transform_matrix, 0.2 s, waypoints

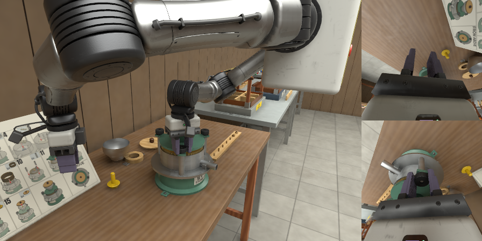R 285 222 176, 1 1 -100, 59 81 1, 29. L 465 484 189, 0 0 -100, 73 -69 0, 30. Base. Camera -71 789 505, 50 -79 -34, -84 -54 1
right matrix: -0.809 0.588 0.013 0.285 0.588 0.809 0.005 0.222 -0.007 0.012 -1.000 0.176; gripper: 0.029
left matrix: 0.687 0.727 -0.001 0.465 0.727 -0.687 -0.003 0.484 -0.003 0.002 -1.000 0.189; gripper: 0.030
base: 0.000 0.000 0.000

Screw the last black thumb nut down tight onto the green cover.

right matrix: -0.791 0.611 0.017 0.286 0.612 0.791 0.015 0.221 -0.004 0.022 -1.000 0.176; gripper: 0.000
left matrix: 0.692 0.722 -0.002 0.465 0.722 -0.692 -0.003 0.484 -0.004 0.000 -1.000 0.189
